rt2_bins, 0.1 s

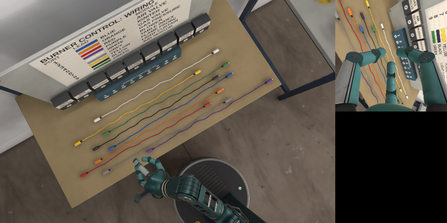R 485 131 292, 82 14 -56, 42 -81 42, 25, tips 0 -20 153, 18 10 152, -18 10 152. Base. Camera 473 5 1281, 10 -8 -99, -63 -77 0

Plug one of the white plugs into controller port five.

0 128 128 128 128 128 128 212 128 128 128 128 128 128 128 128 128 151 128 123
